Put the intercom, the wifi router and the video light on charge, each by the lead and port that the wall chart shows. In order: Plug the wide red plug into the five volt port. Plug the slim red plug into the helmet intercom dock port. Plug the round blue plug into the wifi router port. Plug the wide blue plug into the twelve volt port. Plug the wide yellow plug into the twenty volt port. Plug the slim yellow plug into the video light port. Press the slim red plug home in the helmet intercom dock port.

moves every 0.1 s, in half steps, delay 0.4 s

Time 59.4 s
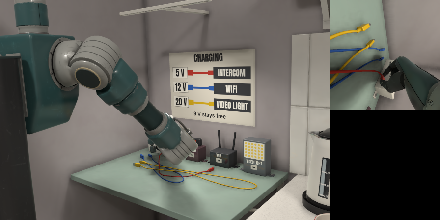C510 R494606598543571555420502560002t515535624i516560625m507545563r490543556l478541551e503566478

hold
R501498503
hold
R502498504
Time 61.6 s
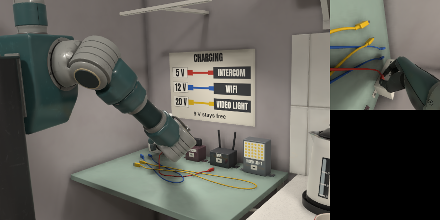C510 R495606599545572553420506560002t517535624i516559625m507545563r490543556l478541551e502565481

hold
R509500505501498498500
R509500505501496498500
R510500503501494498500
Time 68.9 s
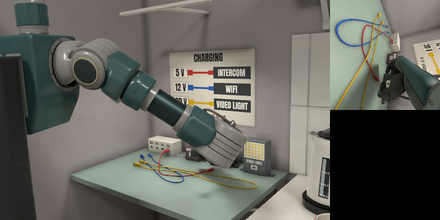C510 R538605548540584537439494579017t517523606i517567607m506544574r490541566l478540559e527553433

Rt500501500i500501500m500500499r500500501l501499500
Rr500500501
Ri499503501m500500501l500500501
hold
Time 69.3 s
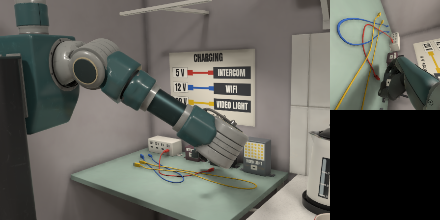C510 R538605548540584537439494579015t517525607i517567607m506544575r490541566l478540559e527553432

hold
R498514503
R499530509499500502500
R499538509
R500532507
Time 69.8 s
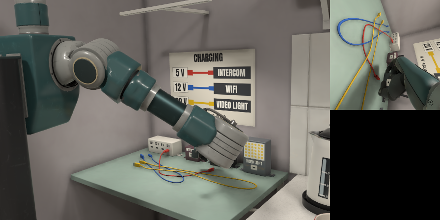C510 R538605548540584537439494579014t517526607i517568608m506543574r490541566l479539560e527553432

R499526502
R496518500
hold
R497502498
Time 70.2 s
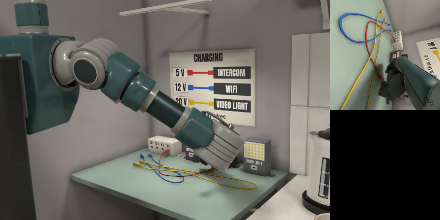C510 R539611549539585537439494579014t517526607i517568608m506543574r490541566l479539560e526555435

hold
hold
hold
Rt501505500i501495500
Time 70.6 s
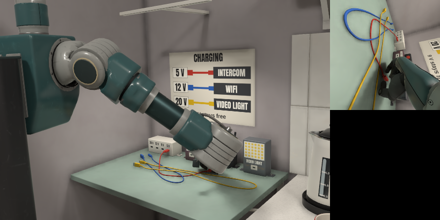C510 R539614550539584537439494579014t517526607i517568608m506543574r490541566l479539560e525557436

hold
Ri501495500
Ri500495500
Rt500501500i500495500
Rt500502500i501495500
Rt500503500i501495500
Rt500504500i501495500
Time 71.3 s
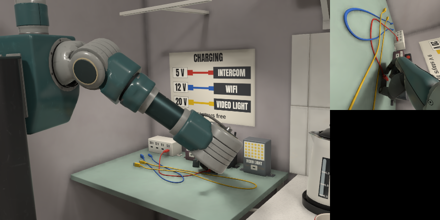C510 R539614550539584537439494579007t518531607i518563608m506543574r490541566l479539560e525557436

Ri500495500
Rt500503500i500498500
Rt500500498i500498498r500500499
Rt500503497i501496497m500500497r500500497l500500498
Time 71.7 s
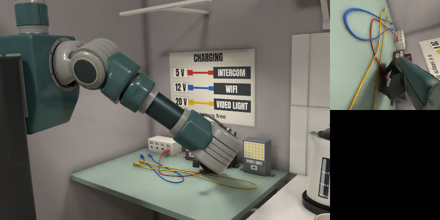C510 R539614550539584537439494579002t518533607i519557608m506543574r490541566l479539560e525557436

Rt500505496i501494496l501500497
Ri501495497m500500497r500500497
Rt501506497i501494497m500500497r500500497l501501497
Rt501506498m500500497r500500497
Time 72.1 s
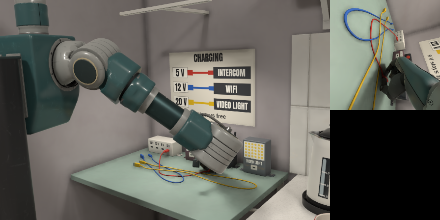C510 R539614550539584537439494579000t518535607i519554608m506543574r490541566l479539560e525557436

Rm500500497r500500497l500500498
Rm500500497r500500497l500500498
hold
R498494499m500500497r500501497l500501498
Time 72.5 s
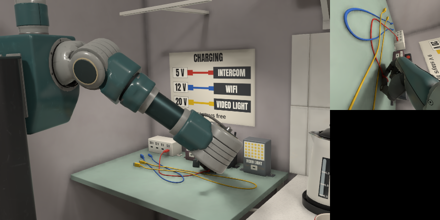C510 R539614550539584537439494579000t517535606i519553607m507544570r490541562l479540556e525557436

R498478499
R498456499501498498500
R498432499510498506500m500501498r500501499l500501499
R497416498520498517500
